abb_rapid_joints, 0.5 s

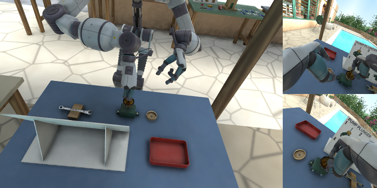R joints 87 14 -82 96 34 -81 69, 714 171 136, 0 -2 -100, 98 19 0, 0, tips 24 43 134, 27 71 136, 9 54 85. L joints 8 33 10 137 22 -65 82, 587 313 205, 54 -54 -64, -71 -70 -1, 36, tips 22 -19 153, 21 -97 154, 8 -54 93. Torso joints 506. Camera 1274 306 716, -71 -10 -69, -23 97 10
T_ROB_R: MoveAbsJ [87.2,14.3,-82.1,95.7,34.0,-81.2,69.1], vmax, fine, tool0;
T_ROB_R: g_MoveTo 0.0;
T_ROB_R: Set_thumb [24.1,42.7,133.6];
T_ROB_R: Set_index [27.0,70.7,135.5];
T_ROB_R: Set_middle [8.7,54.2,85.3];
T_ROB_L: MoveAbsJ [7.8,33.4,9.8,137.2,22.3,-65.2,82.0], vmax, fine, tool0;
T_ROB_L: g_MoveTo 36.4;
T_ROB_L: Set_thumb [21.5,-18.8,153.0];
T_ROB_L: Set_index [21.4,-97.2,154.3];
T_ROB_L: Set_middle [8.1,-54.1,93.1];
Set_torso [505.7];

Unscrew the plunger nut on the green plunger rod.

T_ROB_R: MoveAbsJ [92.7,20.1,-86.1,90.7,65.3,-52.0,13.9], vmax, fine, tool0;
T_ROB_R: Set_thumb [25.1,48.7,130.6];
T_ROB_R: Set_index [28.0,65.7,132.6];
T_ROB_R: Set_middle [8.8,55.3,78.5];
T_ROB_L: MoveAbsJ [8.0,33.4,9.8,137.3,22.3,-65.4,82.1], vmax, fine, tool0;
T_ROB_L: Set_thumb [21.5,-18.7,153.0];
T_ROB_L: Set_index [21.2,-97.2,154.3];
T_ROB_L: Set_middle [8.1,-54.0,93.1];
Set_torso [504.5];
